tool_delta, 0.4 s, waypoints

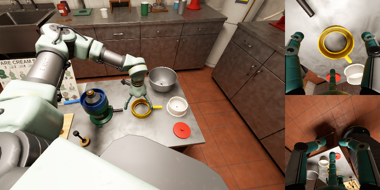R 557 341 197, 0 100 0, -77 0 -64, 37, tips 0 -27 147, 23 13 146, -23 13 146. L -24 553 409, 0 100 -1, -1 1 100, 142, tips 0 82 146, 71 -41 147, -71 -41 147. Base. Head 24 50. Camera 1410, 0 77 64, 100 0 0

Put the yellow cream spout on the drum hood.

R500500500500500500501t500499500i500500500m500500500 L483502524499499509500t500500500i500500500m500501501 B500500500
